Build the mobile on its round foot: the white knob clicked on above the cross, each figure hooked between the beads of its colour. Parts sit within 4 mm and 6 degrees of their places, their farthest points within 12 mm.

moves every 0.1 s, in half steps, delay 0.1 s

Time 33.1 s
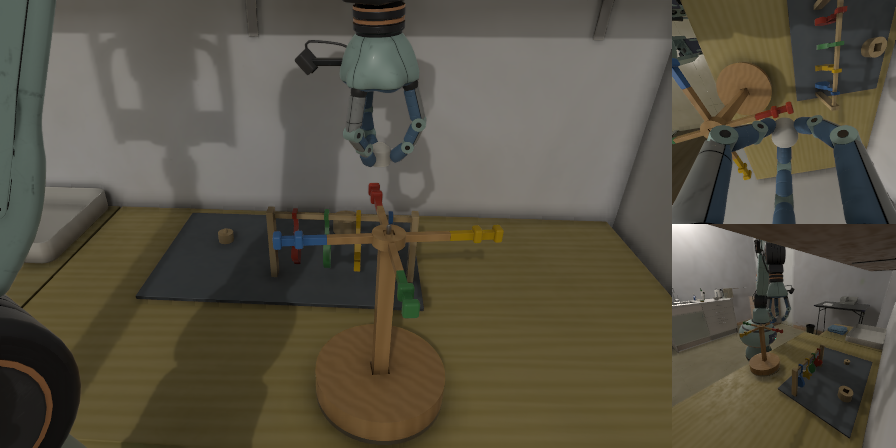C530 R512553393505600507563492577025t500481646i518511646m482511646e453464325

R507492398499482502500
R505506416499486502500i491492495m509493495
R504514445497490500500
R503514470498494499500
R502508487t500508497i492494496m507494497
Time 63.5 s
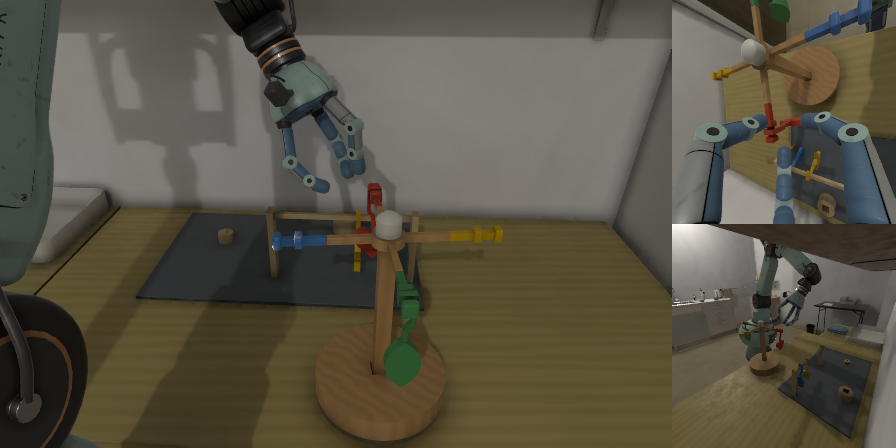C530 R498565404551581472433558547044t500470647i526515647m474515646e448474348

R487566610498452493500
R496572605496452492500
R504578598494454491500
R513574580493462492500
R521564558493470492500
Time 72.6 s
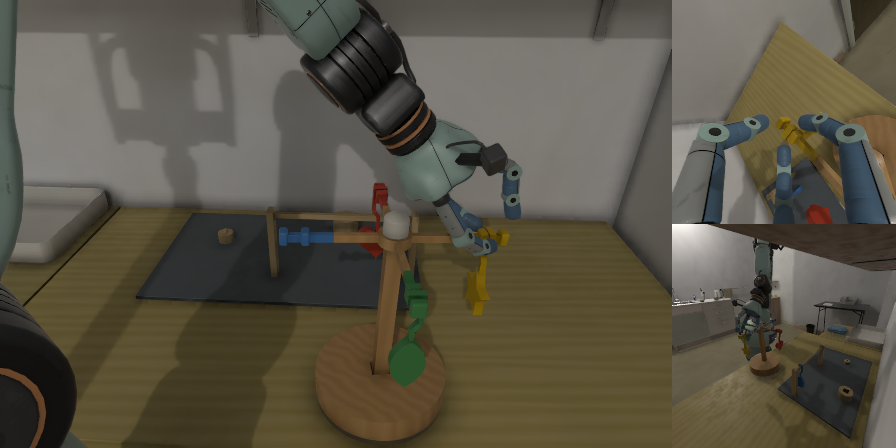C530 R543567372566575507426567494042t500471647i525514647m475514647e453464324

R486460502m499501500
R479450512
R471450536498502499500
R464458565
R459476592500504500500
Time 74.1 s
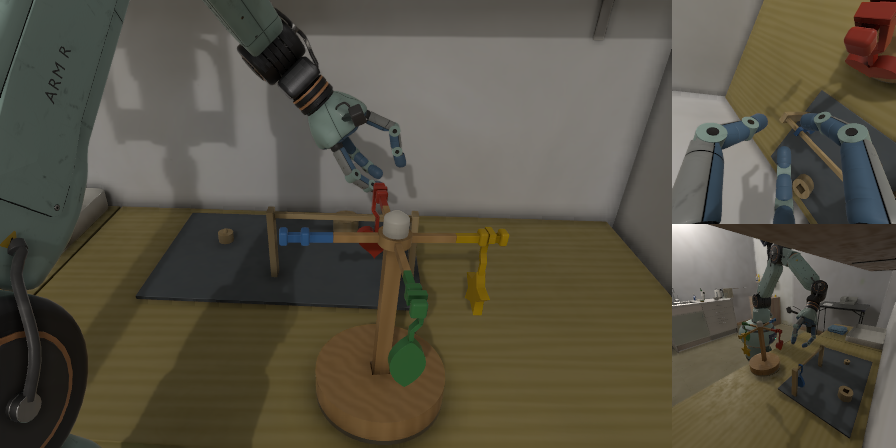C530 R516580431567574497426567503044t500470647i526515647m474515647e454487363

R499566532
R504544515
R505526506502502501500
R503512502
hold
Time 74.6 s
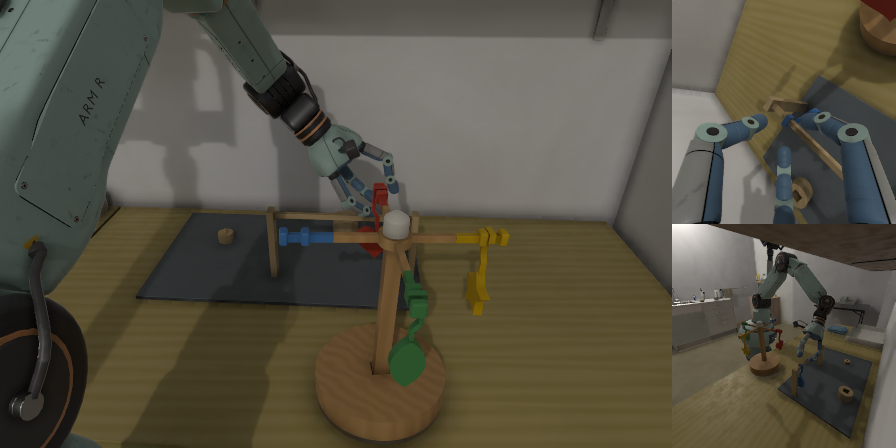C530 R516591436567574496426567505044t500470647i526515647m474515647e455495370

hold
hold
hold
R507506500
R514512501
R523520500
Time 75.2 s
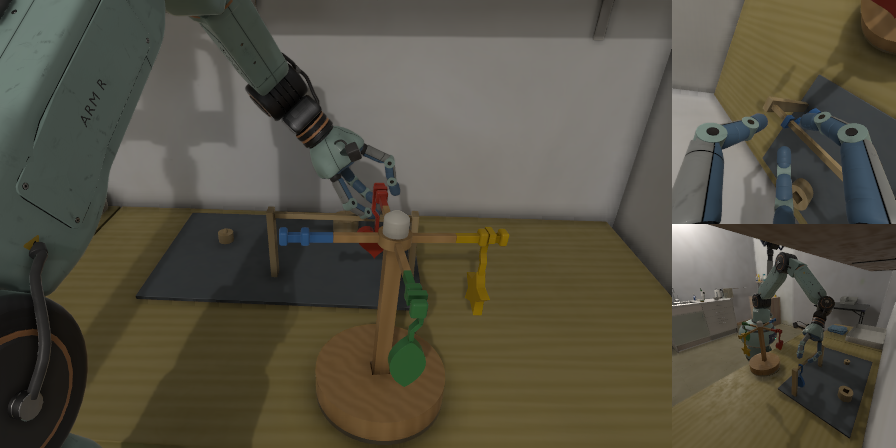C530 R517592436567574496426567505044t500470647i526515647m474515647e456496371

R528526499t500506500i494497500m505497500
R527526498t500512500i489494500m511494500
R518518499t500512500i489493500m511494500
R508508499t500502499i496498498m503498498
Rt500504498i494496497m505497497
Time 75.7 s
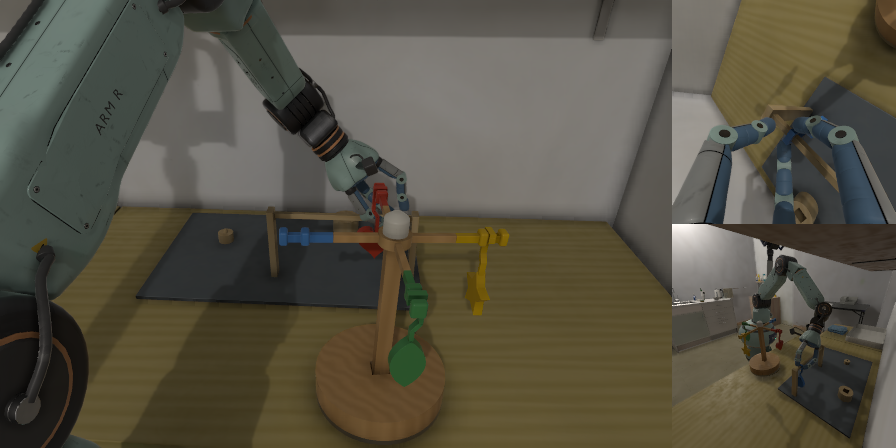C530 R523597436567574496426567505022t500481647i517509647m483510647e459499372

R500500500m505497498
hold
Rt500502500
Ri496499499
hold
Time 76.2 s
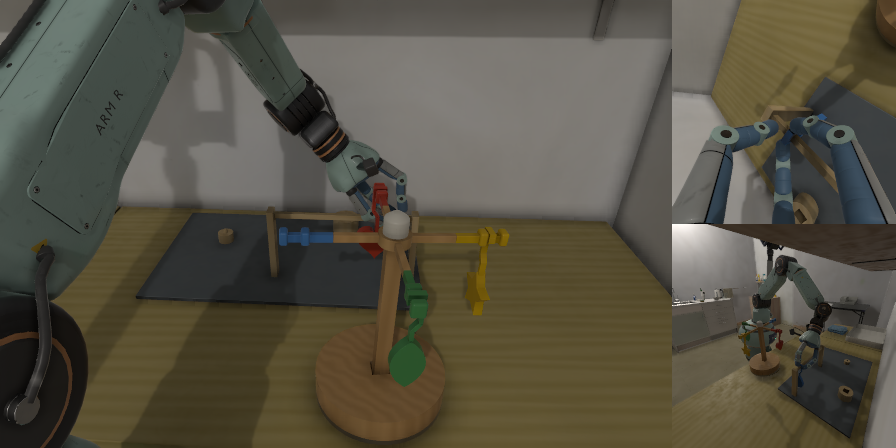C530 R523597436567574496426567505018t500484645i516507646m484508646e459499372

hold
hold
R500492500
R500484500
R500480503
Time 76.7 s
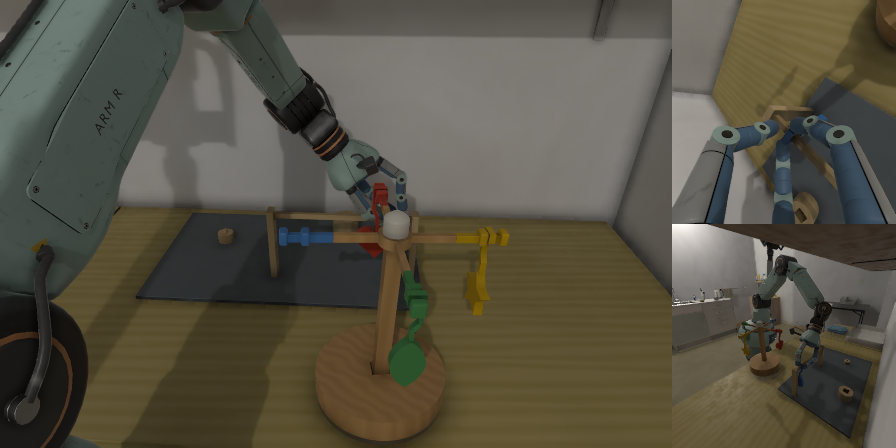C530 R523596436567574496426567504018t500485645i516507646m484508646e459498372

R500482507
R501484518
R503484530
R503480540500502500500
R502474547
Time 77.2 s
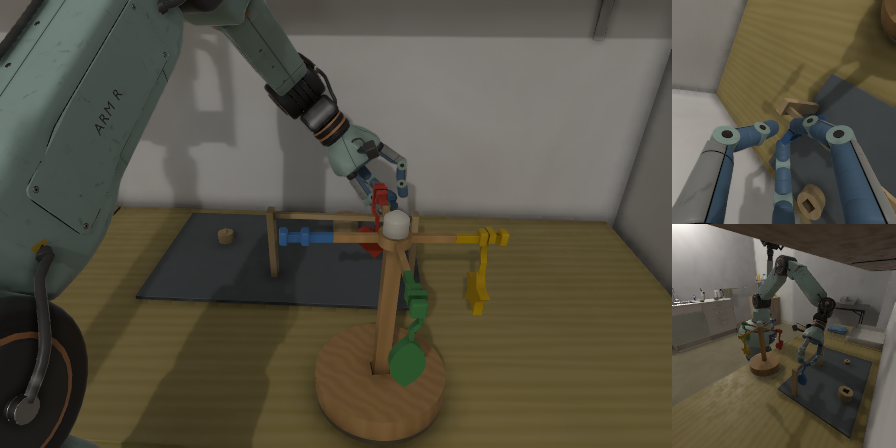C530 R523591442567574495426567505018t500485645i516507646m484508646e459500373

R498462553
R489450554
R472438541
R452432517501500498500
R429430484501502498500
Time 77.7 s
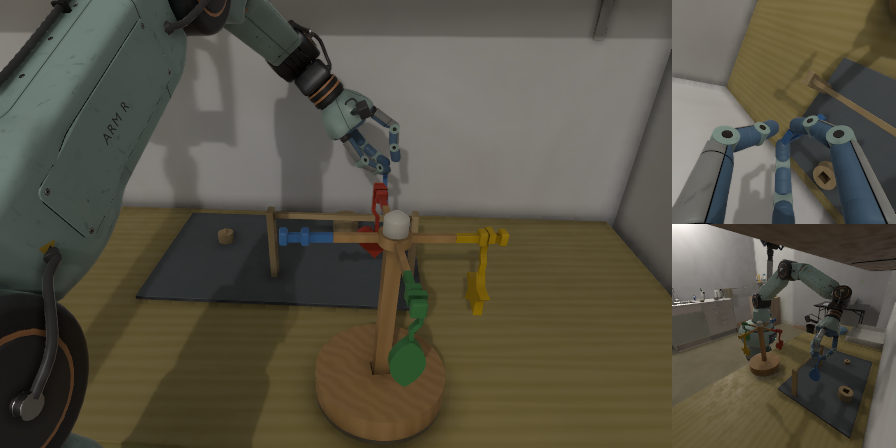C530 R517576453567574496426567505018t500485645i516507646m484508646e456503375

R416436455500504500500
R414446435500506500500
R416458422500510500500
R419470412498518499500
R423478402498526499500
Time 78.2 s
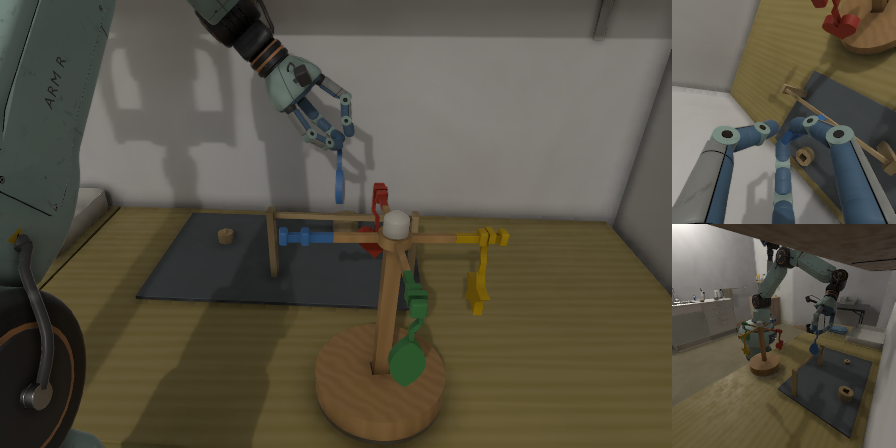C530 R495563435567574491427568512018t500485645i516507646m484508646e444484361

R430484400499538502500
R437490398499548502500
R442496397499558502500
R448498399498564499500
R458500406498566499500
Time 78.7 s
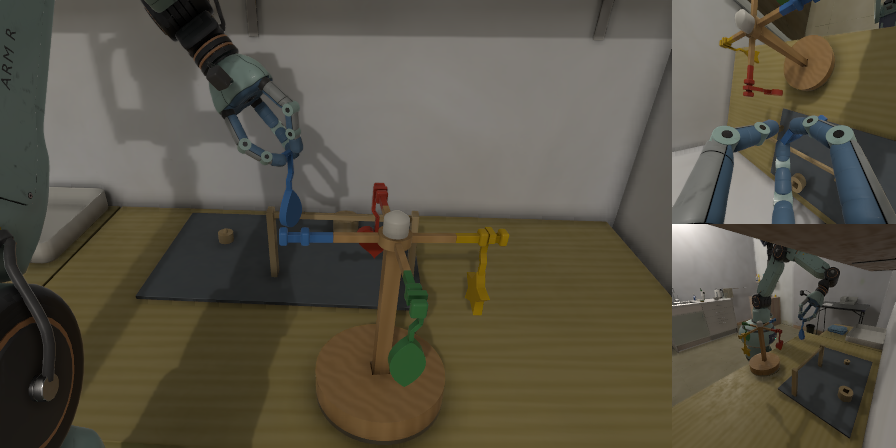C530 R478560407557574463439568542018t500485645i516507646m484508646e440477352

R467504410499568502500
R477504418499568502500
R482504424500568500500
R488506429500568500500
R493506432500566500500
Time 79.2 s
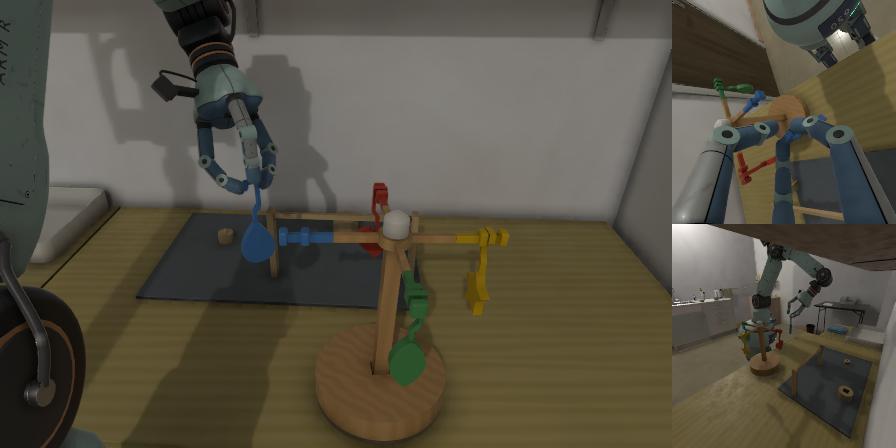C530 R470561385525574438475567570018t500485645i516507646m484508646e444474348

R496506435500566500500
R500504437500566500500
R506502442500566500500
R511502446500566500500
R514502448502566501500
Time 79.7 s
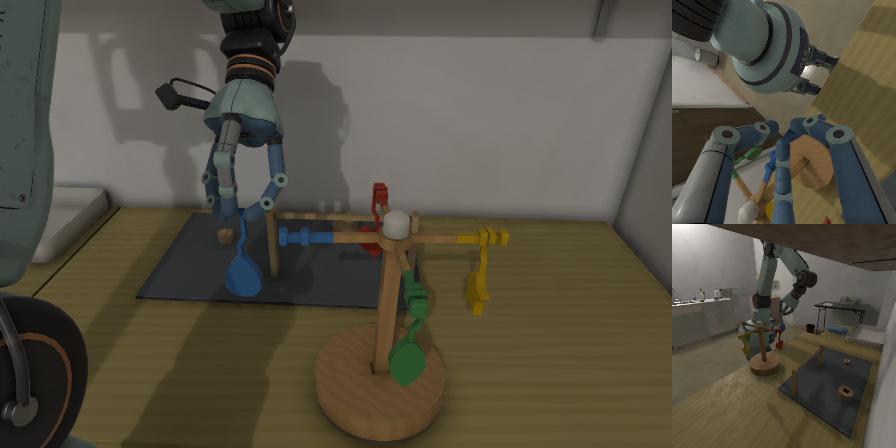C530 R469562368485575435520567572018t500485645i516507646m484508646e451470341

R519500452502564501500
R524498455500564500500
R529496462501564498500
R536494469501564498500
R539494474500564500500
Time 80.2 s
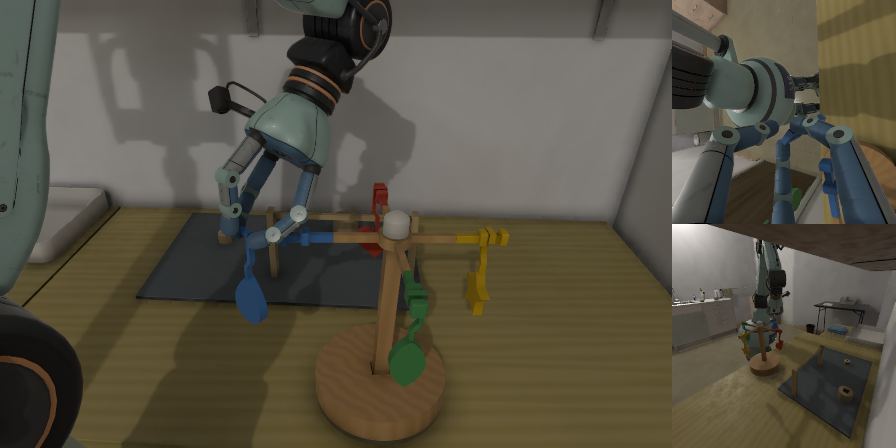C530 R475562358450575457558566548018t500485645i516507646m484508646e458467332

R541496486500562500500
R540498493501562498500
R534500498501554498500
R526502502501546498500
R518502503500532500500
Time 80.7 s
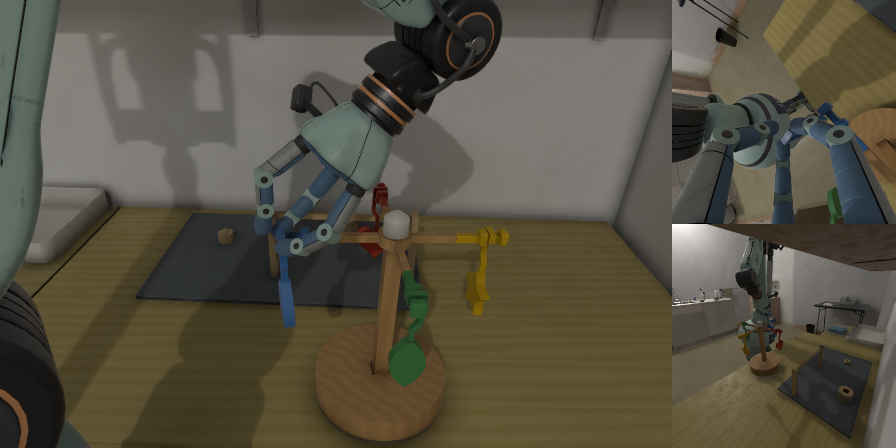C530 R485561357436576489575565512018t500485645i516507646m484508646e463466326

R510502503500520500500
hold
hold
hold
hold
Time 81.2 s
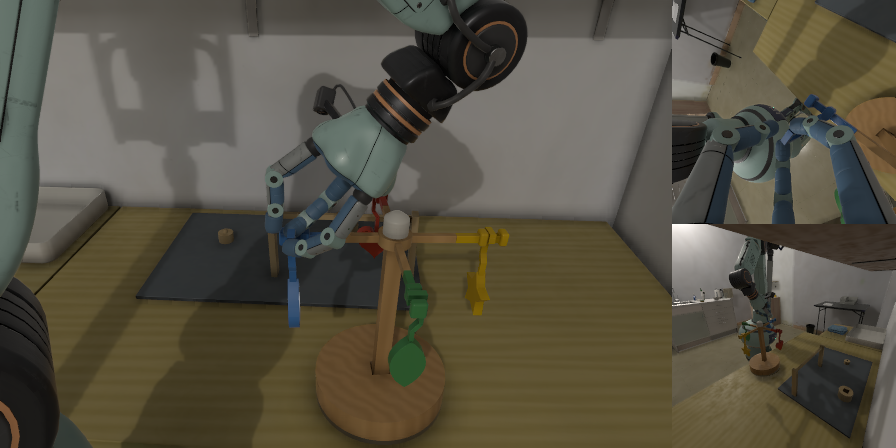C530 R486562357435576495576565505018t500485645i516507646m484508646e464466325

R500502510
R499502522
R498502533497498500500
R497504540
R497506540498498499500
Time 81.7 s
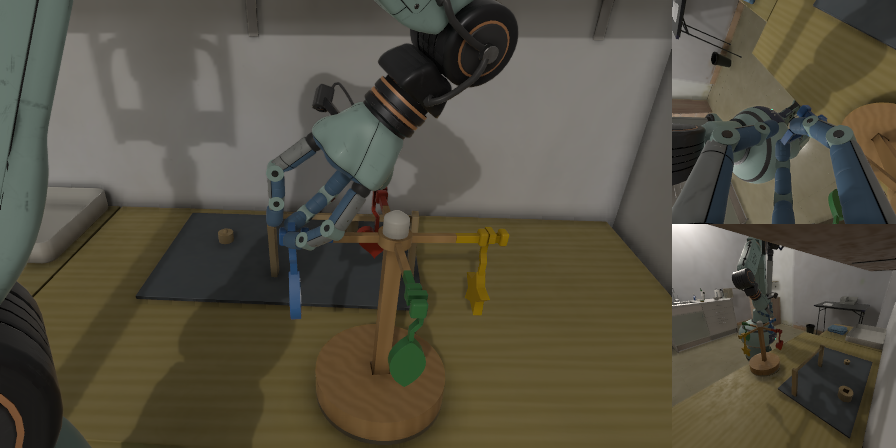C530 R486562364435576493575565505018t500485645i516507646m484508646e466468328

R498510533
R499512522500500500500
R500514510
R500514503
R498516499
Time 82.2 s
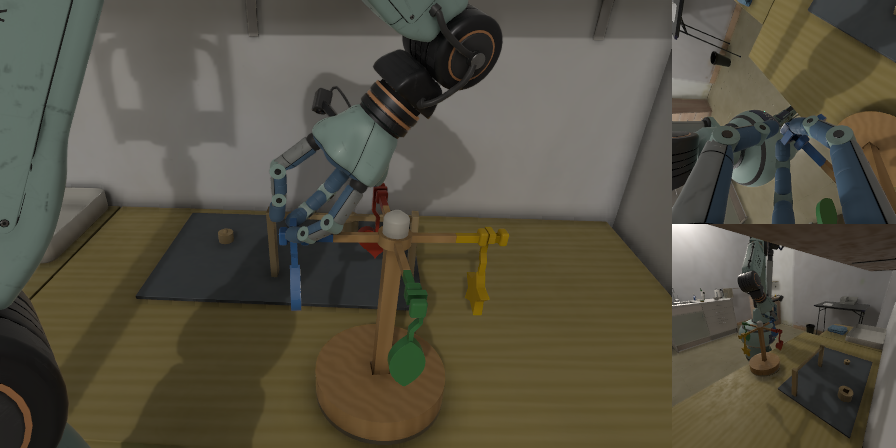C530 R485566369435576493576565505018t500485645i516507646m484508646e468470332

R497514498
R494510498
R491508498
R491506498
hold
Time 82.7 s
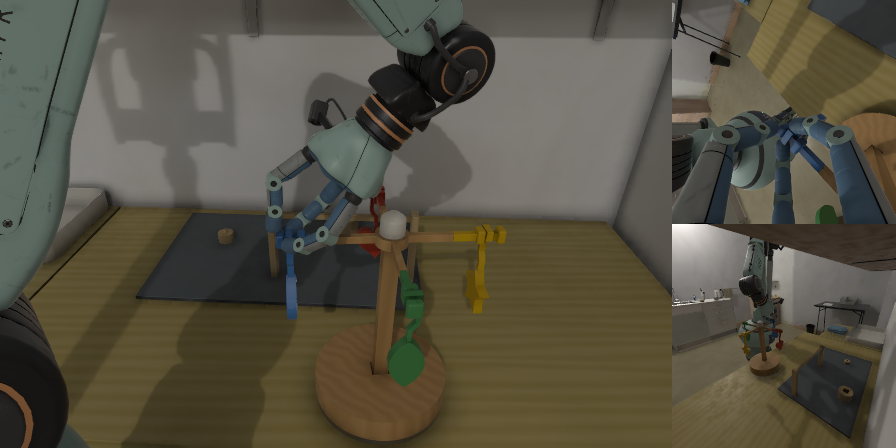C530 R484568368435576493576565505017t500485645i516507646m484508646e468470332

hold
hold
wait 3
Rt500499500i497500499m503500499
Rt500495501i501502500m499502500
Rt500491501i506505500m495505500
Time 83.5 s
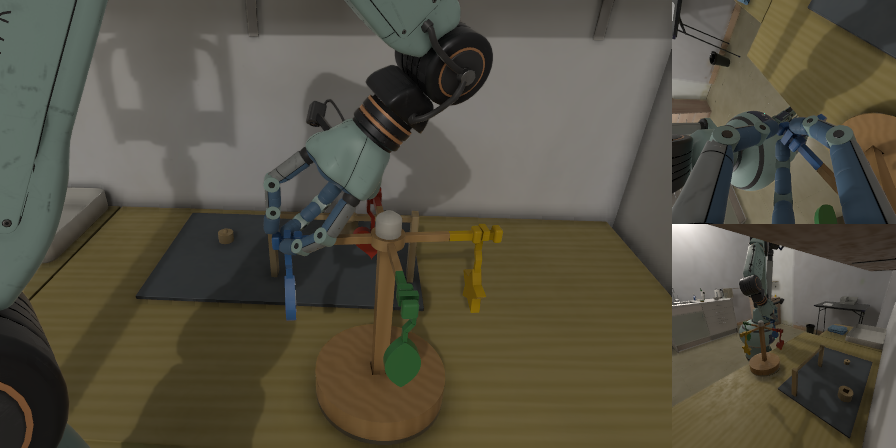C530 R484568368435576493576565505019t500483645i516507646m484508646e468470332

Rt500490501i507506500m493506500
Ri506505501
hold
hold
hold
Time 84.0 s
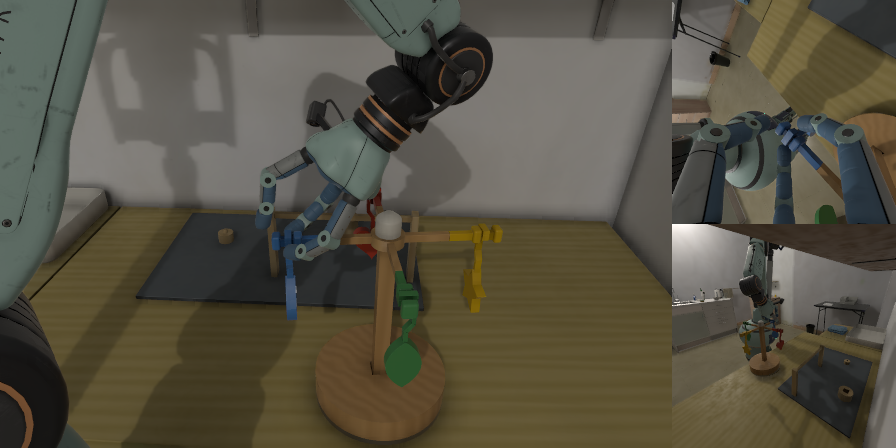C530 R484568368435576493576565505038t500473646i523513647m477514646e468470332

hold
hold
hold
R504490501
R506478502
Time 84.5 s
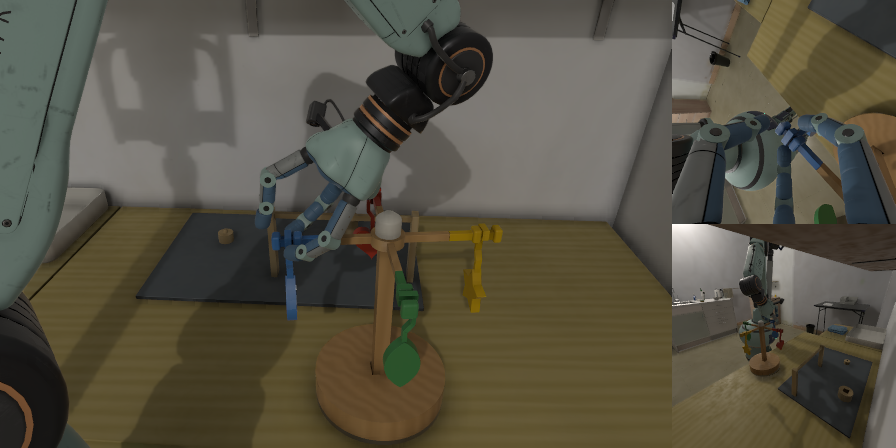C530 R484568368435576493576565505038t500473646i523513647m477514646e467470332

R509464502
R505452504500500497500t500494500i506503500m495503500
R484442508501500488500t500489500i510505500m490505500
R455440514503500480500
R418452519503500472500
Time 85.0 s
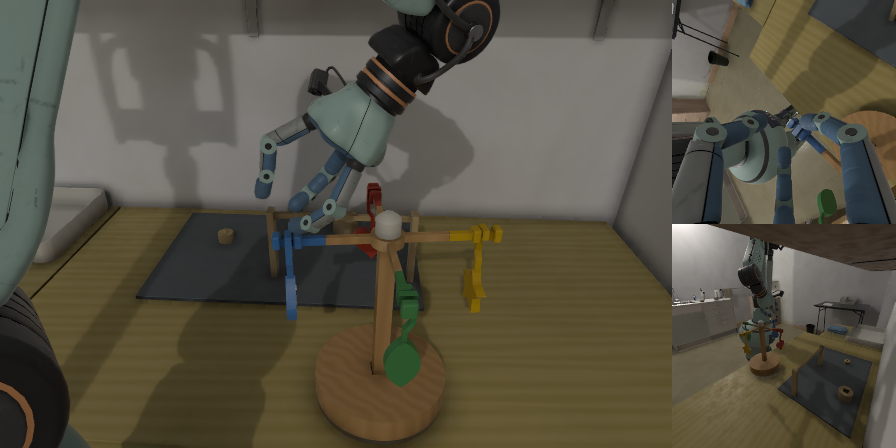C530 R483556370440580493579560505052t500466647i529517647m471517646e457465326

R392466524502500467500
R380484523504500468500
R383496520504500471500
R398504516504500478500
R416506512502500484500
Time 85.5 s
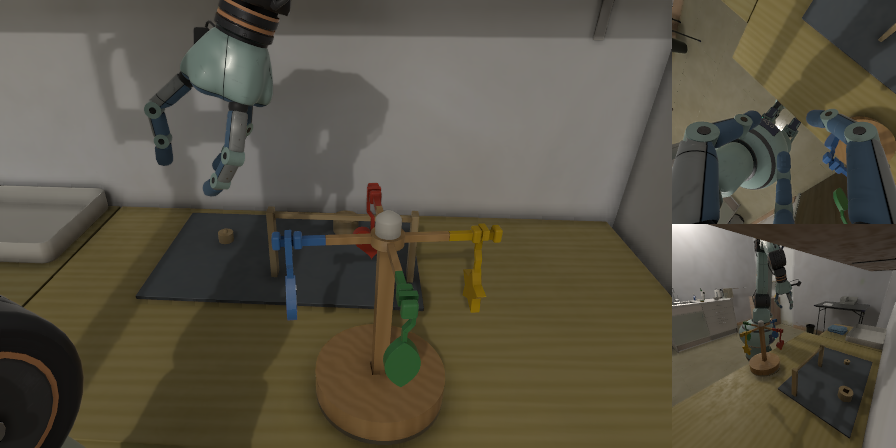C530 R452551376467594496594533507060t500462646i533519647m467519646e437460307

R444506508503500490500
R466504505502500494500
R485502504
hold
hold
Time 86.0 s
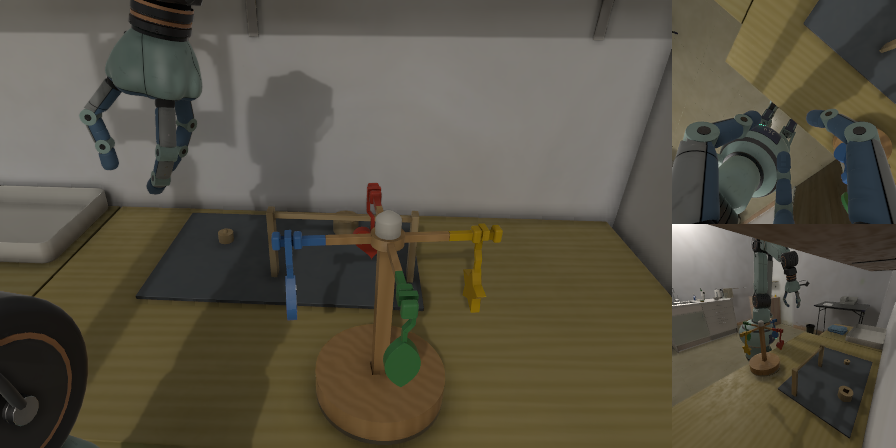C530 R443552377472596497596528507060t500462646i533519647m467519646e436459303

hold
R511500498501498498500t500505500i495498500m504498500
R522498497502494497500
R534498498504482491500t500505500i495497500m504498500
R544498498509468484500t500504500i496498500m504498500
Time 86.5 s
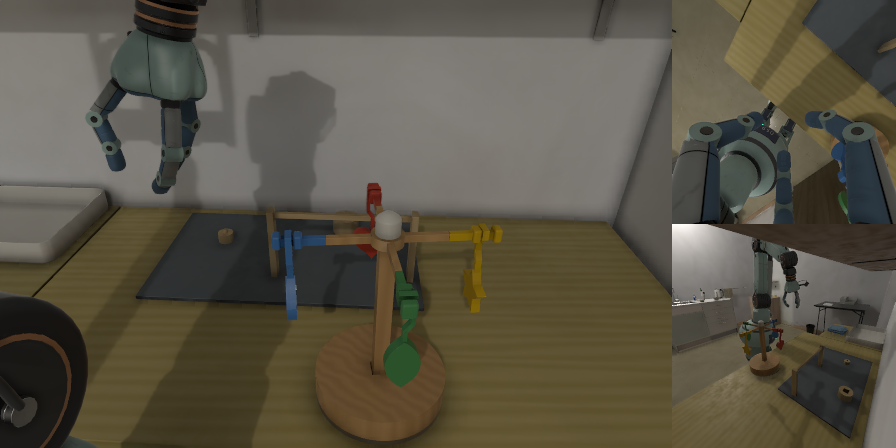C530 R447552377474597497596526511052t500466646i529517647m470517646e436459303

R547496498510454480500t500501500i499499499m501500500
R544496495510444477500t500503499i495497498m504498499
R544496495510440477500t500501500i499499500m502499500
R545498494507440478500t500503499i496498499m503498499
R545498494504442478500m503498500
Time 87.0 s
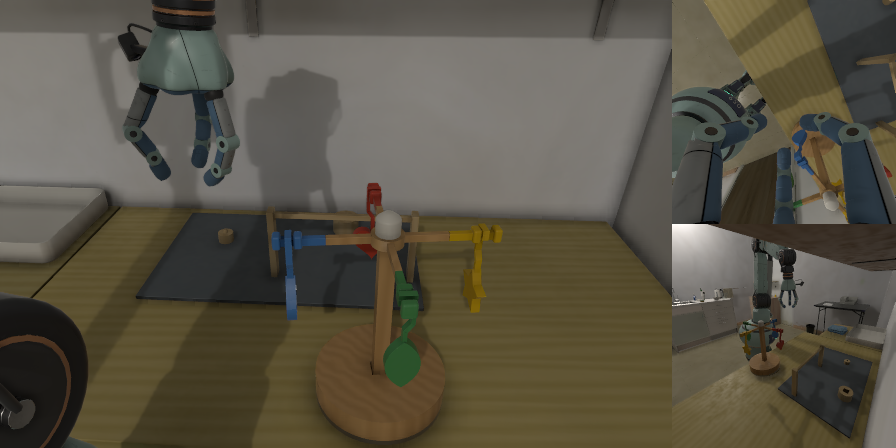C530 R459551376494600499582506556043t500470646i525514646m474515646e435459300

R545496494501442478500t500499501i501501501m499500501
R548496493497440478500t500499501m499500501
R548496493495440476500
R549496494494440478500
R550496493491440478500
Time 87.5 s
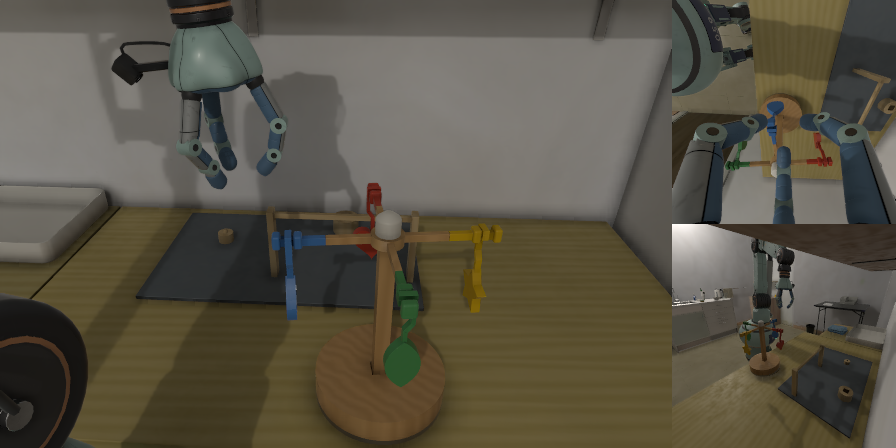C530 R473550374515599500540494592043t500470647i525515647m474515647e434459298

R552496491488440479500
R552496494486442479500
R555498494484442478500
R548498496486452482500
R525498496492474491500
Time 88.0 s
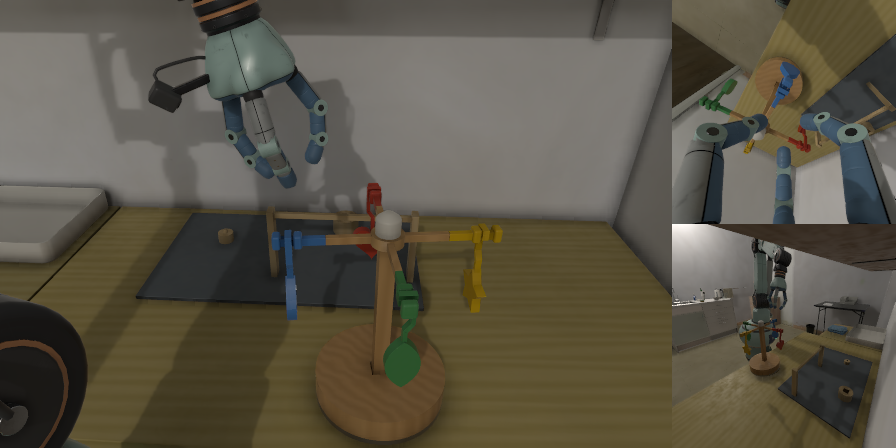C530 R489549372534594502482504598043t500470647i526515647m474515647e433460298

hold
R500500500
hold
R502500501
R507500500497496498500
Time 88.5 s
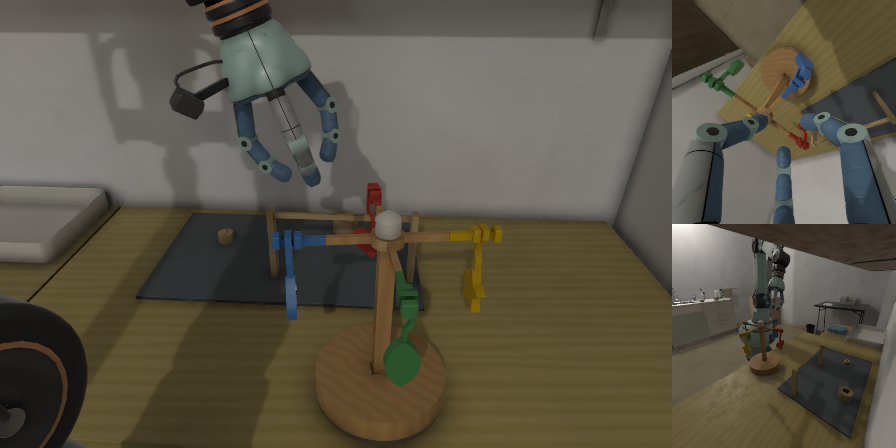C530 R490549372535594502478506597043t500470647i526515647m474515647e433460298

R516500502494488495500
R532500507488476493500
R547500510480466490500
R562500511472456487500
R569500512469448484500
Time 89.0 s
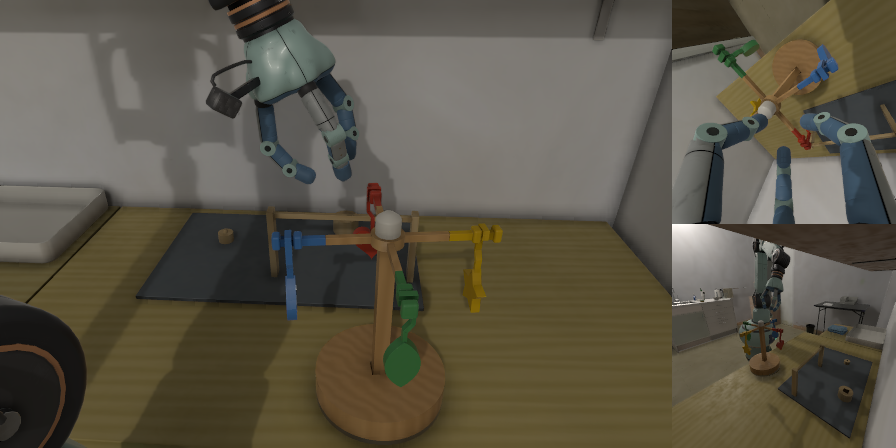C530 R500549374542591498455523587043t500470647i526515647m474515647e436460304

R571506508469446484500
R574512505469446482500
R572518501469444482500
R570524497469444482500
R569530492469446482500
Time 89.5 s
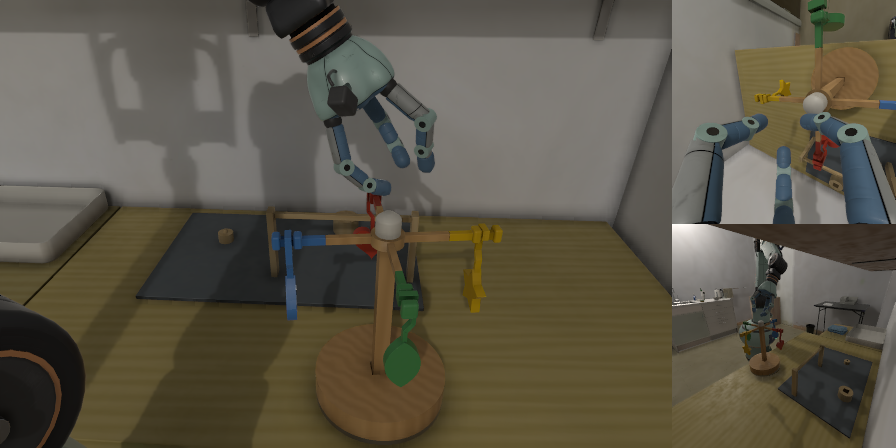C530 R520552375557582498427552544043t500470647i526515647m474515647e441461313

R567536488468446483500
R560534487471452486500
R548530489477460488500
R533522492484470491500
R521512496492482494500
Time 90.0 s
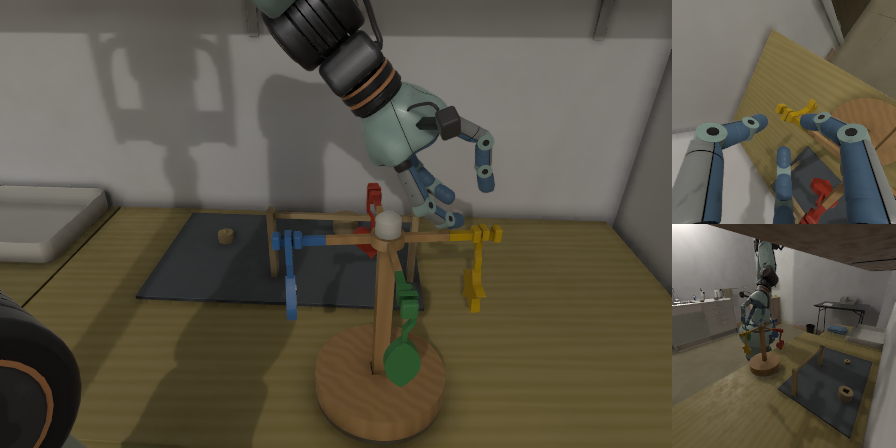C530 R535560372566575504425566499043t500470647i526515647m474515647e446462319

R510504497497492498500
hold
hold
R504508501
R513516502
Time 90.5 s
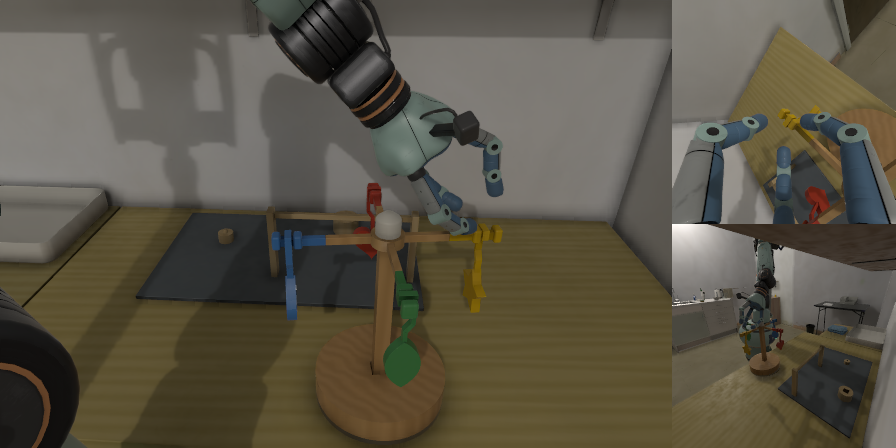C530 R537562372567574505426567495043t500470647i526515647m474515647e447462320

R523524502500502500500
R528528503t500506500i494496500m505497500
R524526501t500512500i489493500m511494500
R517518500t500512500i489493500
R507510500500500497500t500502499i496498498m503498499
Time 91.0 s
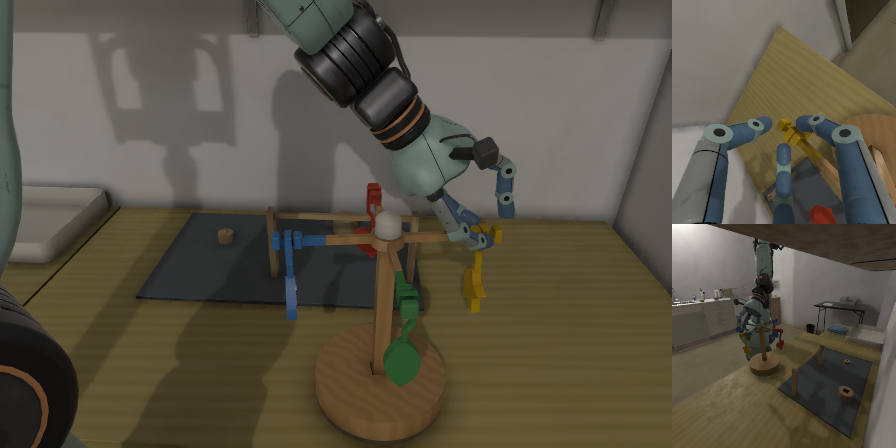C530 R543568373567574504426567496022t500482647i516509647m483510647e453464325

Rt500504499i494497498m505497498
Rt500503499i495497498m505498498
hold
hold
Ri496499498
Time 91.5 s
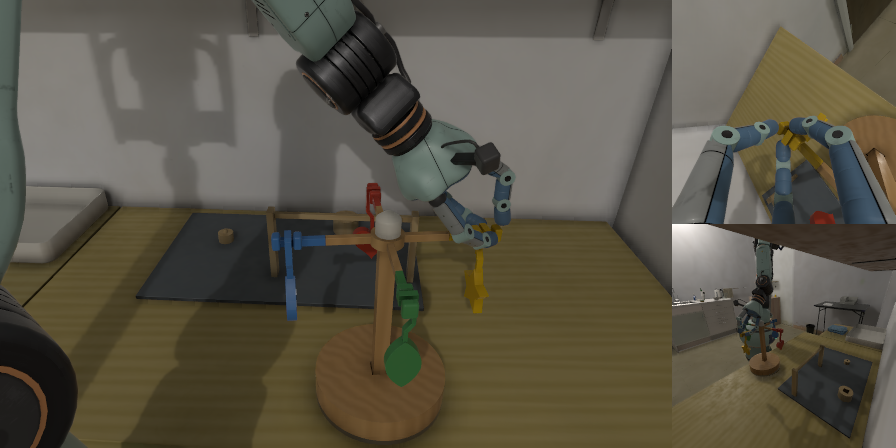C530 R543568373568574504427568495018t500484645i515507646m484508646e454464326

hold
hold
hold
R500492500
R500484500
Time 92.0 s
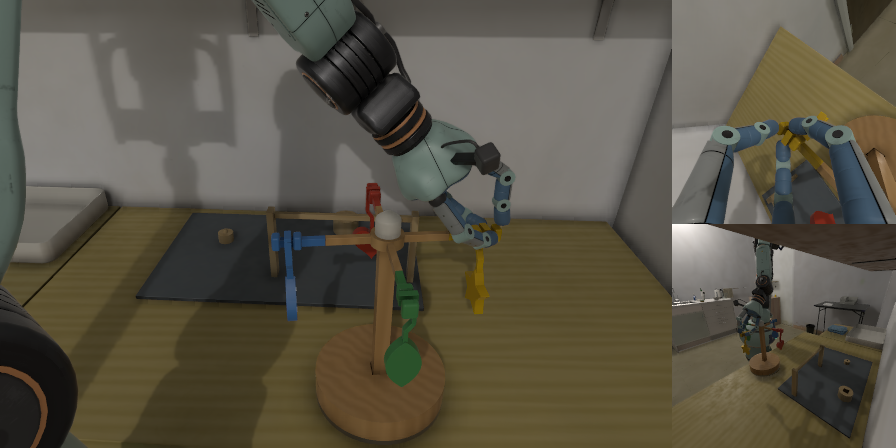C530 R543568373568574504427568495018t500484645i515507646m484508646e453464325

R498480499
R498480499
hold
R500496500
hold
